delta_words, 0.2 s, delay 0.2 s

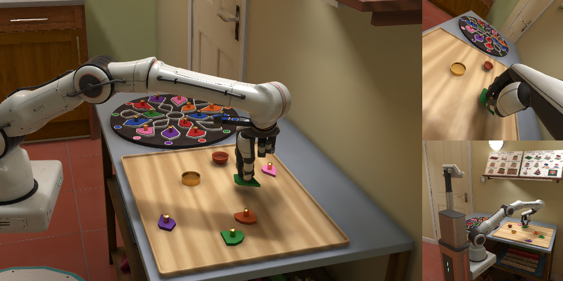R 113 726 1315, 1 100 0, -6 0 100, 3, tips 21 54 176, 34 79 178, 8 78 177, -14 58 82, -30 58 74. Base. Camera 789, 1 43 90, 100 -2 0

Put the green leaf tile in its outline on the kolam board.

R left 9 up 24 away 37 cw 16 close 3t500506498i499496499m500497499r500502497l500501498 B500500500
